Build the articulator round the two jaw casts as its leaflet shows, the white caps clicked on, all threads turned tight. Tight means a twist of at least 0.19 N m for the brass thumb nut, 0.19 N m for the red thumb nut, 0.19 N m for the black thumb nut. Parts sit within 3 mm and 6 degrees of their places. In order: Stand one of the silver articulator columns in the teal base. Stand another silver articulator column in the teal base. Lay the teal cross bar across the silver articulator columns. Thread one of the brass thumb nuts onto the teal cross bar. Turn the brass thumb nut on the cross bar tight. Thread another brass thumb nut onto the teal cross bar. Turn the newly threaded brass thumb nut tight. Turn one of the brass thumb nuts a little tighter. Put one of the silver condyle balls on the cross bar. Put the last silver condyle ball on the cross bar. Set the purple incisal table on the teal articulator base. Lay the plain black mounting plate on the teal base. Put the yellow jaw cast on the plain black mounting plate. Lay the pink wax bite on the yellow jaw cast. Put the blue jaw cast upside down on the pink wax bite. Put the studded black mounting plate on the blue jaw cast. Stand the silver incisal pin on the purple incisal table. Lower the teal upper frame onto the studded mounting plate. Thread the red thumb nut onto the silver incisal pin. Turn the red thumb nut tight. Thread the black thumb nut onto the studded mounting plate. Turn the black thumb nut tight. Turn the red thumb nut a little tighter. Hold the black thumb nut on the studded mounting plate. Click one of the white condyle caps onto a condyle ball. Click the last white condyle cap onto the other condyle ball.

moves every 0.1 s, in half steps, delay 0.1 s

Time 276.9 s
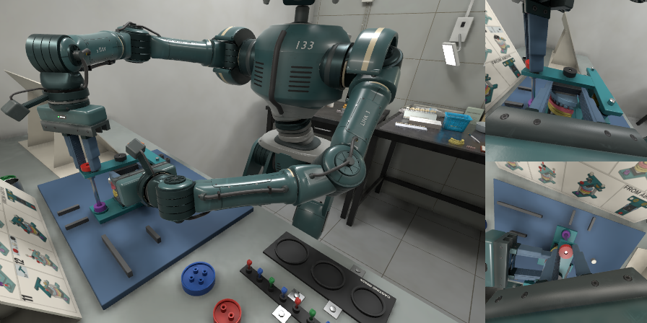C527 R415564365500600500402500522025e418508440 L429570374429517568569501572051e541557356

hold
R500504498
R500506498500508500500
R498506500500546500500
R498506500500588500500
R498506500500612500500
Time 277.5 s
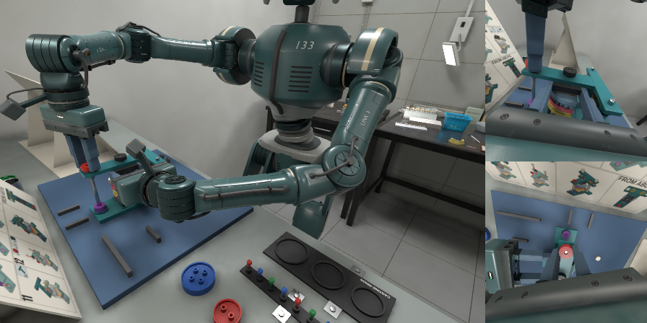C527 R416564365500600499414501551025e418508440 L429570374429517568569500572051e541557356

R498506500500618500500e500494502
R498506500500616500500
R498506500500616500500
R498506500500616500500
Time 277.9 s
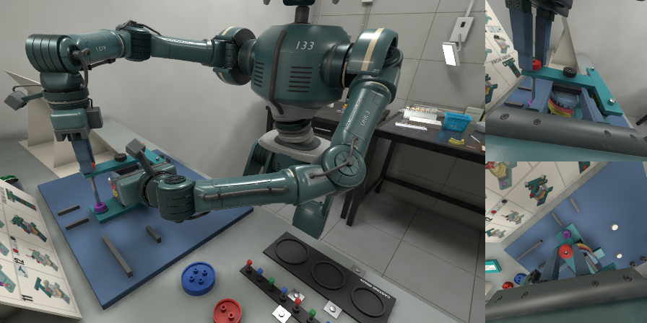C527 R416564365501600499480501598025e418507440 L429570374429517568570500572051e541558356

R498506500500616500500
R498506500502616500500e504490498
R498506502502618500500
R498506502500618500500
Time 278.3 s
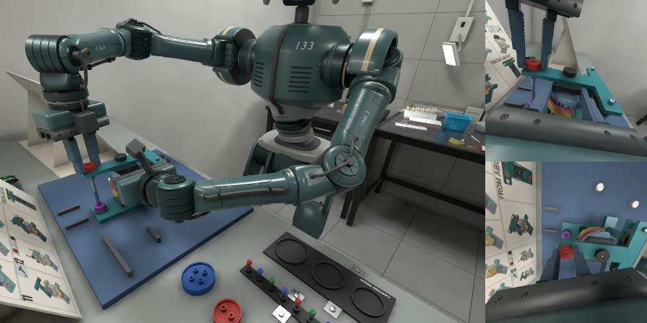C527 R415564364500600499559500581024e419505440 L429570374429517569570500572051e541558356

R498506502500618500500
R498506502502618500500
R500504500502618500500
R500504500500620500500
